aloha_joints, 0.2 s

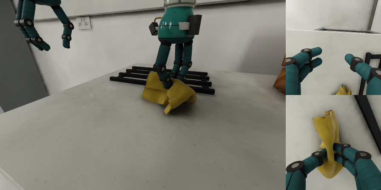R joints 128 21 -103 78 116 -68 101, 471 92 63, 2 -1 -100, 90 -44 2, 4, tips 0 -16 145, 12 4 146, -12 6 146. L joints 139 104 -120 114 -74 82 31, 404 404 146, 1 0 -100, 100 1 1, 44, tips 0 31 146, 12 -30 147, -12 -30 146. Torso joints 440. Base. Head 25 26. Camera 187 39 160, 81 38 -44, 42 -91 0
[2.434, 1.816, -2.096, 1.987, -1.295, 1.434, 0.549, 0.35, 0.000, 0.031, 0.146, 0.012, -0.030, 0.147, -0.012, -0.030, 0.146, 2.226, 0.364, -1.803, 1.353, 2.017, -1.181, 1.766, 0.03, 0.000, -0.016, 0.145, 0.012, 0.004, 0.146, -0.012, 0.006, 0.146, 0.440, 0.000, 0.000, 0.000, 0.436, 0.454]

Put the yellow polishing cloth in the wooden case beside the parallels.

[2.433, 1.815, -2.096, 1.987, -1.295, 1.433, 0.549, 0.35, 0.000, 0.031, 0.146, 0.012, -0.030, 0.147, -0.012, -0.030, 0.146, 2.235, 0.370, -1.793, 1.352, 2.024, -1.197, 1.762, 0.00, 0.000, -0.007, 0.142, 0.012, -0.002, 0.144, -0.012, 0.001, 0.144, 0.440, 0.000, 0.000, 0.000, 0.435, 0.452]
